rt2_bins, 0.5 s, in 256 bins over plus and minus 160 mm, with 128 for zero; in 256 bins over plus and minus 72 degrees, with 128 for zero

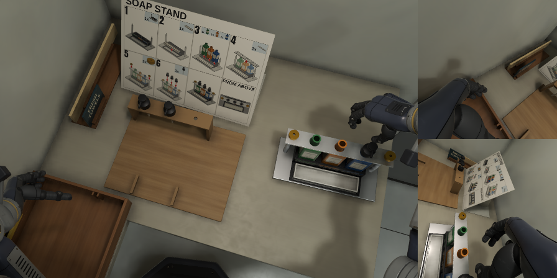R 538 -409 254, 0 0 -100, 63 77 0, 39, tips 15 20 124, 24 74 125, 6 75 125, -10 40 66, -21 39 59. L 340 302 197, 36 -56 -75, -44 -81 39, 96, tips 15 12 123, 21 -106 124, 4 -106 125, -13 -107 122, -28 -104 102. Base. Camera 173 -94 1072, 35 5 -94, 11 -99 -1

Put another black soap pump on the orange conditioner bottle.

0 140 221 118 128 128 115 145 128 126 128 128 128 128 128 128 129 128 128 128 128 128 128 128 128 128 128 128 128 0 128 128 128 128 128 128 128 128 128 128 128 128 128 128 128 128 128 128
